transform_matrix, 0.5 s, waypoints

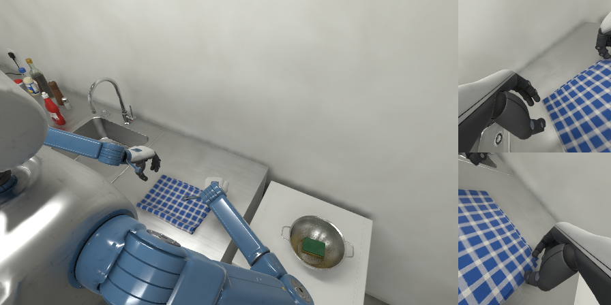R 595 -78 83, 4 2 -100, 91 41 4, 24, tips 21 34 177, 21 98 178, 9 62 105, -14 58 94, -30 55 85. L 540 232 174, 2 0 -100, -100 0 -2, 45, tips 22 -34 176, 34 -99 178, 9 -100 178, -14 -57 94, -30 -55 85. Camera -10 -437 1149, 63 29 -72, 45 -89 3
right matrix: -0.415 0.909 0.038 0.595 0.910 0.415 0.020 -0.078 0.003 0.044 -0.999 0.083; gripper: 0.024; thumb: 0.021 0.034 0.177; index: 0.021 0.098 0.178; middle: 0.009 0.062 0.105; ring: -0.014 0.058 0.094; little: -0.030 0.055 0.085
left matrix: 0.002 -1.000 0.021 0.540 -1.000 -0.002 -0.003 0.232 0.004 -0.021 -1.000 0.174; gripper: 0.045; thumb: 0.022 -0.034 0.176; index: 0.034 -0.099 0.178; middle: 0.009 -0.100 0.178; ring: -0.014 -0.057 0.094; little: -0.030 -0.055 0.085

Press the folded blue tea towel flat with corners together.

right matrix: -0.415 0.909 0.044 0.592 0.910 0.414 0.022 -0.080 0.002 0.050 -0.999 0.079; gripper: 0.000; thumb: 0.023 0.054 0.173; index: 0.024 0.077 0.174; middle: 0.009 0.062 0.098; ring: -0.014 0.058 0.088; little: -0.029 0.056 0.079
left matrix: 0.002 -1.000 0.021 0.540 -1.000 -0.002 -0.003 0.232 0.003 -0.021 -1.000 0.174; gripper: 0.044; thumb: 0.021 -0.033 0.177; index: 0.034 -0.100 0.178; little: -0.030 -0.055 0.084
